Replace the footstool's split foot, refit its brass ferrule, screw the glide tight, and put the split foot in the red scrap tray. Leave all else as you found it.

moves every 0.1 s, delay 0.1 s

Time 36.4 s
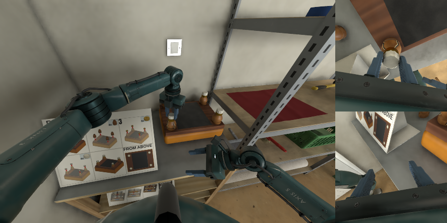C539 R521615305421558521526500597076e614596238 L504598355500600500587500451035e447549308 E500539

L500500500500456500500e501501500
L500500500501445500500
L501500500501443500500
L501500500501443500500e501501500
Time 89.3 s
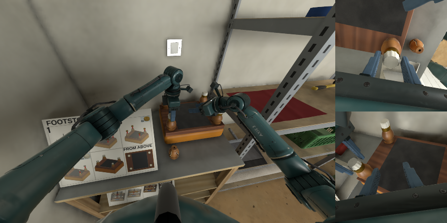C539 R532591365443558558571500571052e599592275 L505598355500600500523499403045e451560305 E500539

hold
L500500500500500500477
hold
hold
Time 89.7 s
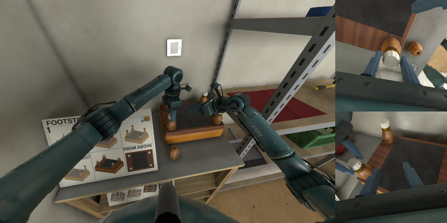C539 R532591365443558558571500571052e599592275 L504598355500600500527500404038e451561305 E500539

hold
L500500500500504500500e498496501
L500500500500523500500e497494502
L500500500500545500500
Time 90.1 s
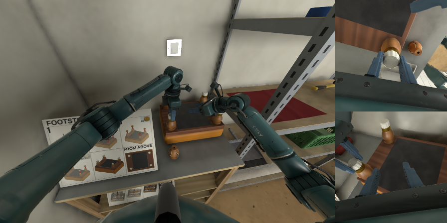C539 R532592365443558558571500571052e599592275 L505598355500600500522500402034e451560305 E500539

L500500500500555500500
L500501500499556500500
L500501501499557500500
L500501501499557500500e497493501
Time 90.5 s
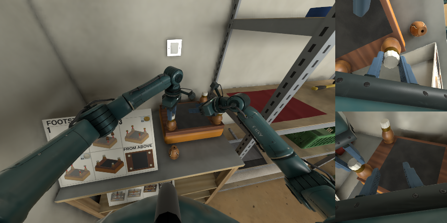C539 R532591365443558558571500571052e599592276 L505598355500600500446500416034e449558306 E500539

L500501501499557500500
L500501501499557500500
L500501501499558500500
L500501501500558501500
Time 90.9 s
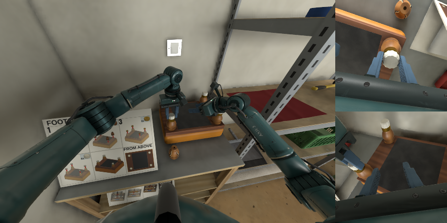C539 R532591365443558558571500571052e599592276 L504598355501600500401501484034e448556307 E500539

L501501501500557501500e499492501
L501501501499556501500
L501501501500557500500
L501501501500557500500
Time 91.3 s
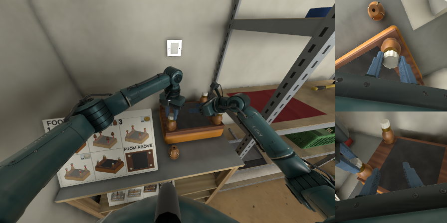C539 R532592365443558558571500571052e599592276 L504598355500600500422500562034e447554307 E500539

L501501501500557500500
L502501501500558500500
L502501501499558500500e501495500
L502501500499557500500
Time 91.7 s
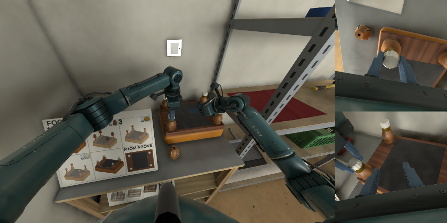C539 R532592365443558558571500570052e599592276 L504598355500600500494500600034e447553307 E500539

L502501500499557500500
L502501500499557500500
L502501500499557500500e502494501
L501501500499557500500
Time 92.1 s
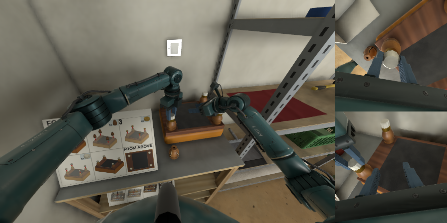C539 R532591365443558558571500571052e599592276 L504598355501600500570499572034e447551307 E500539

L501501499499557501500
L501501499499558501500
L501501499499558501500
L501501499499553501511
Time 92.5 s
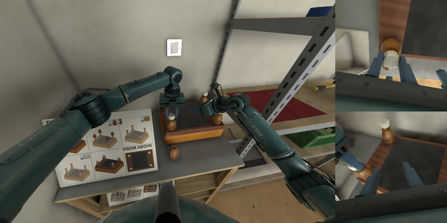C539 R532591365443558558571500571052e599592275 L504598355501600500600499496034e446550308 E500539

L500501499499534501500
L500501499500513501500
L500500500
L500500500500500500500
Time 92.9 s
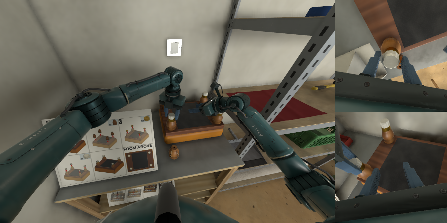C539 R532591365443558558571500571052e599592275 L505598355500600500590500457045e446549308 E500539

hold
hold
L500500500500477500500e499497500
L500500500500453500500
L500499501500444500500
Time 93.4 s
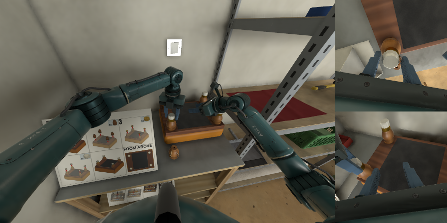C539 R532591365443558558571500570052e599592275 L505598355500600500597500477045e446549308 E500539

L500500500500443500500
L500500500501443500500
L500500500501443501500e500502499
L500500500500443500500
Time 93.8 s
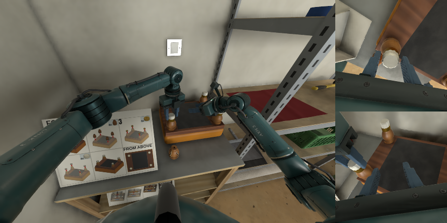C539 R532591365443558558571500571052e599592276 L505598355500600500582499557045e447550307 E500539

L500500500500443500500
L500500500500443500500e501501500
L500500500500443500500
L500500500500443500500
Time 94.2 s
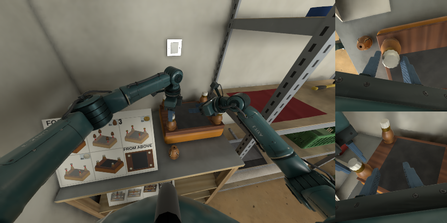C539 R532591365443558558571500571052e599592275 L505598355500600500513500599045e447551307 E500539

L500500500500443500500
L500500500501443500500
L500500499500443500500e501503500
L500500500500443500500
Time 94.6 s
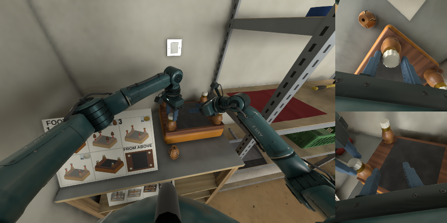C539 R532591365443558558571500571052e599592276 L505598355500600500435500576045e447553307 E500539

L500499500500443500500
L500500500500442500500
L500500500500442500500e501504499
L500500500501443500500
